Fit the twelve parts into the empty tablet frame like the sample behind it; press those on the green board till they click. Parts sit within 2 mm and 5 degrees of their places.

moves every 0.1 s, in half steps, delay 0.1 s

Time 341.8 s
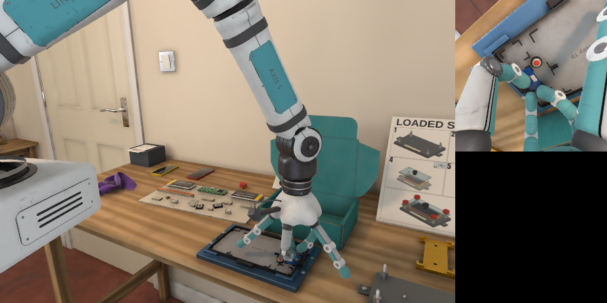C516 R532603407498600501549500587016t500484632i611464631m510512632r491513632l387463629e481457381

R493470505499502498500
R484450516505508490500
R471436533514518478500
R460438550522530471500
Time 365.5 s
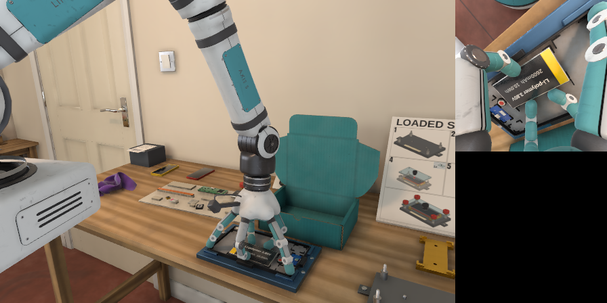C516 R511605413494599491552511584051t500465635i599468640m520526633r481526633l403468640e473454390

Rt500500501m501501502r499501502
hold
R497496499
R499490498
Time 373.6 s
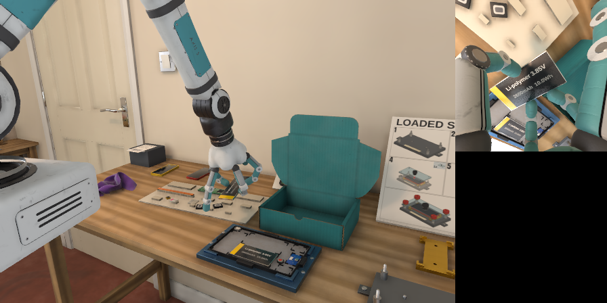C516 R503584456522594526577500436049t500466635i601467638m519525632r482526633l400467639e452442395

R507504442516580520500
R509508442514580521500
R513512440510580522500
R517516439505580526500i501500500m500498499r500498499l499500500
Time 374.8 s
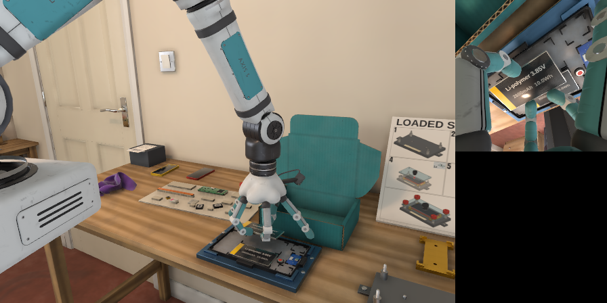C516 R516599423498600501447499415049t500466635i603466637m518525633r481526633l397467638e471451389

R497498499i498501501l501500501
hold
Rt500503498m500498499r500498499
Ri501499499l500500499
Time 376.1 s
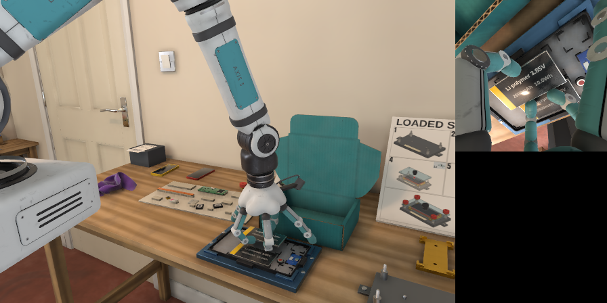C516 R518603422506599511447513416049t500465635i603466637m519525632r481525633l397466637e473452387

R499506498502500499500
R497502499
R497500499
hold
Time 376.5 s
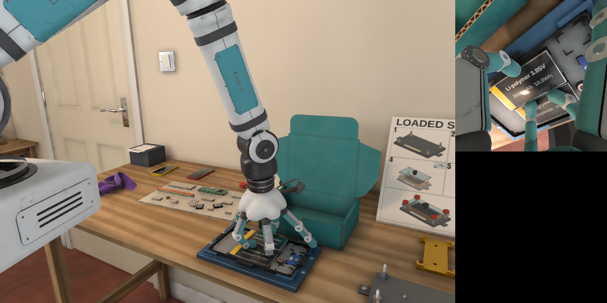C516 R518605421507599512447514417049t500465635i602466638m519525632r481525633l398466638e474453388

hold
R501498497
R501496497
Rl501501500
R499500498i499500500
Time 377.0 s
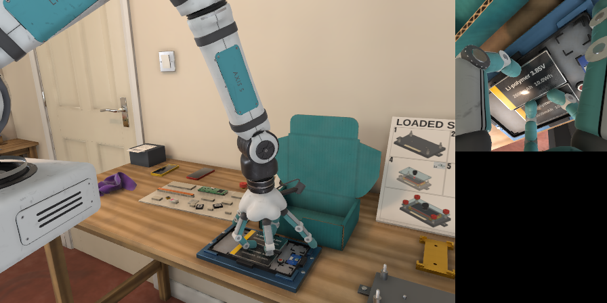C516 R518605421507599512447514417049t500465635i602466638m519525632r481525633l398466638e474453388

hold
hold
hold
R497496499500498500500i500500501m499498500l500500501
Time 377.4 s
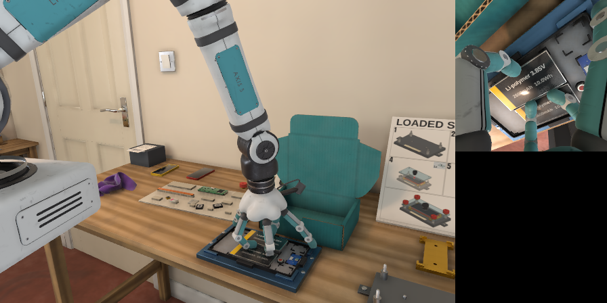C516 R518605421507599512447514417049t500465635i601467638m519525632r481525633l399467638e474453388

hold
Ri499501501l501500501
Ri501500499
R499500498i503499498m500498499r500499500l500500499
Ri501500499l499500499
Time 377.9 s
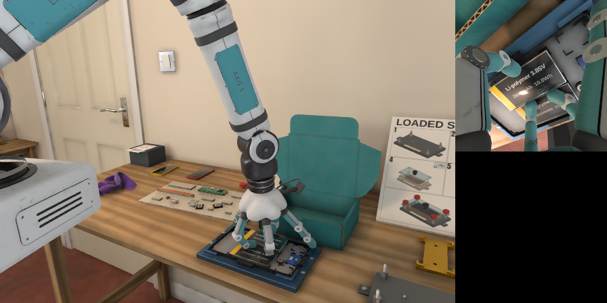C516 R518605421507599512447514416049t500465635i601467639m518525633r481525633l399467639e474453388

Rt500503498i501500499l497499498
Ri502499498l497499498
Rt500502499i501499499m500499500
R497496499t500501500i500500501r500499500l501500501
R497494499t500500501m500501500r500501500l502501501
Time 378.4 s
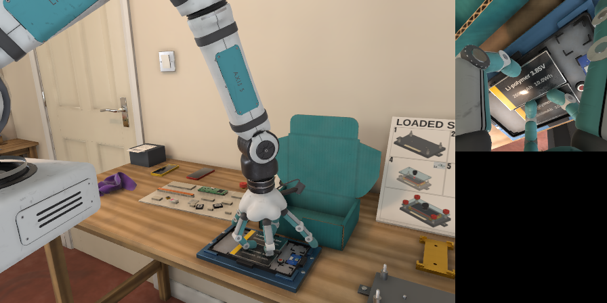C516 R518605421507599512447514416049t500465635i604466636m518525633r481525633l396466637e474453388

R500490500t500499501i499501501
R500488500m501501500r499501501
R494486500m501501501r499501502
R490486501t500499501m502502502r498502502
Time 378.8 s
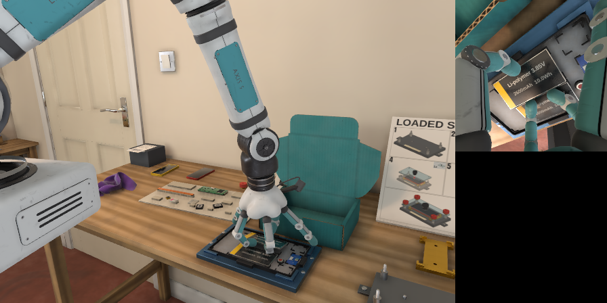C516 R518604422507599512447514416050t500464636i603467637m518526633r481526633l399467638e473452387

Ri503499497m502503503r498502502l496498497
R496496501t500500501i506498495r499502502l494498496
Rt500501500i508497494l491497494
Rt500501499i507498495
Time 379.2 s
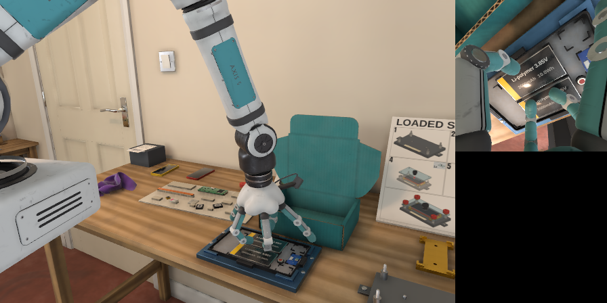C516 R517602422507599512447514416055t500464637i605466635m520528636r479528636l395466636e472451387

R499496498t500503497i504499496m499498498r501498498l495498495
R496478506t500503497m499498499r501498499l498499498
R491458518499496498500t500508496i498500502m496494498r504494498l501501501
R481446543501482491500t500501498i501499499m499499498r501498497l499500499
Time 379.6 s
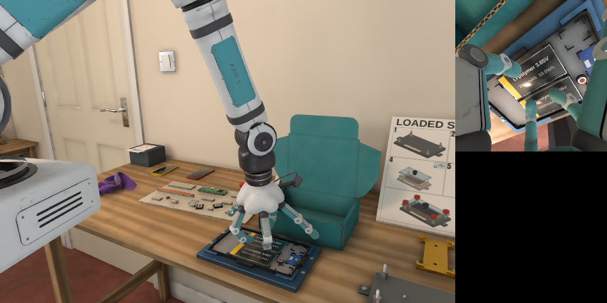C516 R517600423507599512447514416052t500467635i612464630m520527635r480528635l389464630e471449387

R474442564502464482500t500502500i499500501m497497498r503497498l501500501
R468450577503444473500t500496502i501500499m501501499r499502500l498499498
R467464580506430468500t500498501i503499497r499501500
R469476575502422470500t500499499l499500499
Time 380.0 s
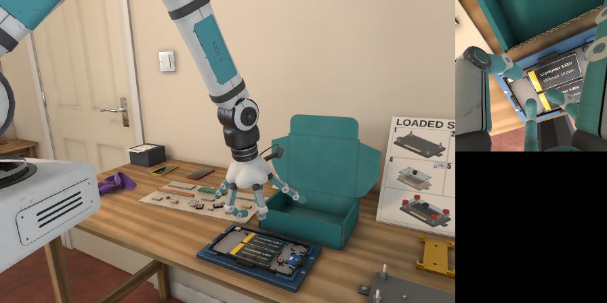C516 R512589436516597516473520406045t500469634i610464632m518524633r482525633l388464630e460442389

R473482567494420472500i503499497
R476486564489420476500
R476490564486420479500
R477494561484420480500
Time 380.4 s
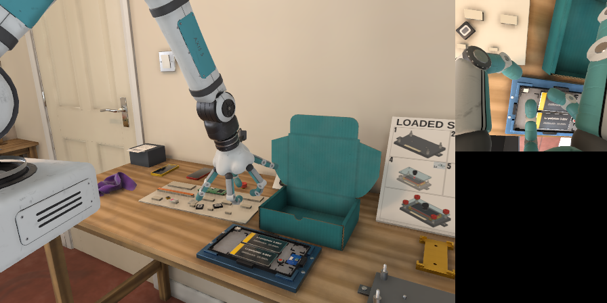C516 R506585452523594525536516408048t500468633i612464630m519526633r481525633l387463629e454441393

R478496557484418480500
R478498557486418479500
R478500557486420479500
R478502557486420477500
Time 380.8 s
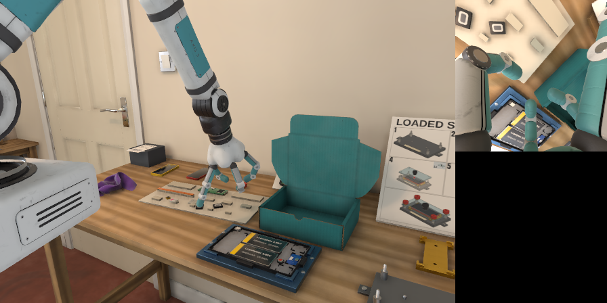C516 R501584465521594528584497446048t500468633i612464630m519526633r481525633l387463629e452444399

R478504557486418477500
R478504559488418477500
R478508559486420479500
R476510564481420483500
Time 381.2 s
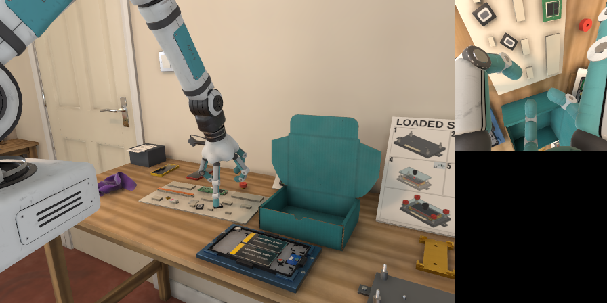C516 R496585478519593530597478506048t500468633i612464630m519526633r481525633l387463629e450448405

R475514568474420488500
R476520570469424496500
R477526572465432504500
R479532567468444507500
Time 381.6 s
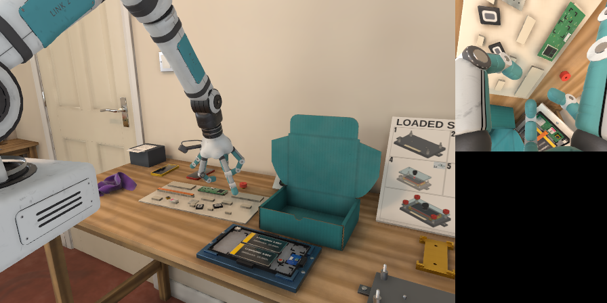C516 R491589493511597521574478564048t500468633i612464630m519526633r481525633l387463629e449458414

R481536560474458509500
R483536548479472507500
R488532532489486504500
R493522517496494501500
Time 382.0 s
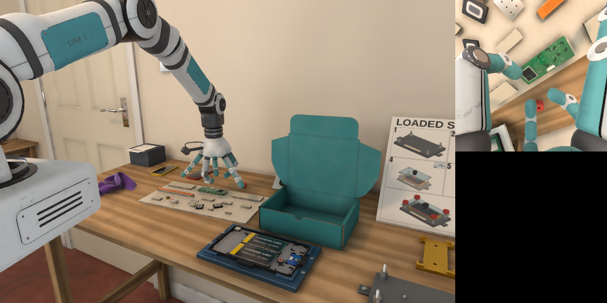C516 R486597506501600502549498587048t500468633i612464630m519526633r481525633l387463629e450479426

R498508505
R500500500
hold
hold
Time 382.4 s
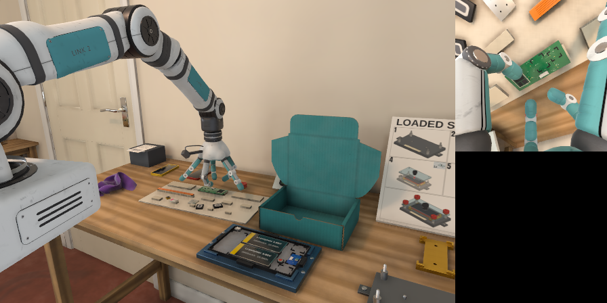C516 R485600509500600500546500589048t500468633i612464630m519526633r481525633l387463629e450485428

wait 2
R501498497
hold
R501498497
hold
R501498497
R499500498
R492512501
R485524505
R487526505
